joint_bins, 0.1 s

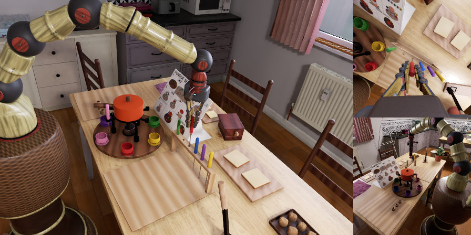R joints 46 34 19 63 0 64 -61, 536 -519 268, 0 0 -100, 26 -96 0, 12. Torso joints 249. Base. Camera -231 -1028 927, 65 50 -57, 65 -75 7

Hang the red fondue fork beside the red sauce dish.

128 128 127 127 128 129 128 0 128 128 128 128
